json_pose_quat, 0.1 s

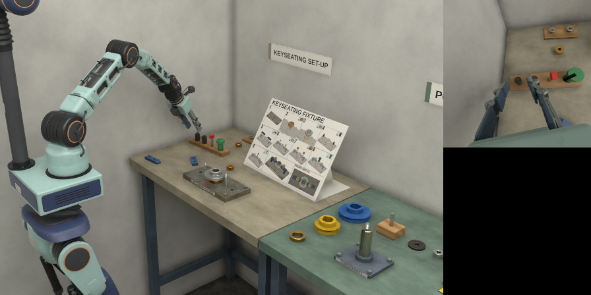R 737 287 98, 54 15 -83, 26 -96 0, 51. Base. Camera -615 -1649 988, 57 73 -39, 79 -62 -1
{"arm": {"position": [0.737, 0.287, 0.098], "rotation": [0.041, -0.948, -0.126, -0.289], "gripper": 0.051}, "base": [0.000, 0.000, 0.000]}

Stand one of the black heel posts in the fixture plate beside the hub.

{"arm": {"position": [0.741, 0.287, 0.092], "gripper": 0.046}}
